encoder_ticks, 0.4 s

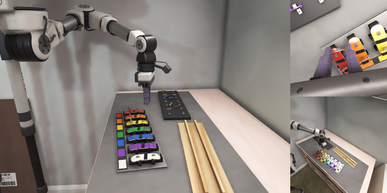R joints -71 106 101 126 83 72 -33, 625 71 85, 1 0 -100, -32 -95 0, 24. Torso joints 608. Base. Camera 500 -749 375, 13 94 -31, 99 -15 -2
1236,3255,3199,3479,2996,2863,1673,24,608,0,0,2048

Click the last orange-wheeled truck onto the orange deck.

1261,3256,3235,3544,3035,2832,1378,0,608,0,0,2048
